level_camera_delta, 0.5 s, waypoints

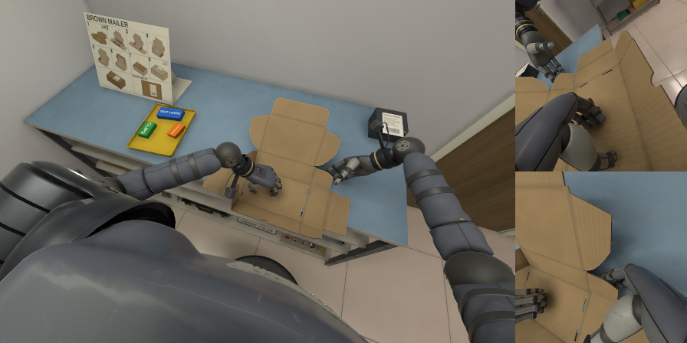R 249 594 321, -80 43 -41, 6 74 67, 96, tips 15 -12 123, 21 106 124, 4 106 125, -12 107 122, -28 104 102. L 22 648 290, 0 100 0, -100 0 8, 47, tips 15 -16 124, 21 -77 125, 4 -78 125, -12 -79 122, -27 -81 109. Base. Head 26 60. Camera 1465, 0 87 50, 100 0 0

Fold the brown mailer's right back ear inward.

R493495457538492507500t500500500i500500500m500500500r500500500 L498508500500500502503t500501501i500497501m501499501r500500500l500500500 B500500500
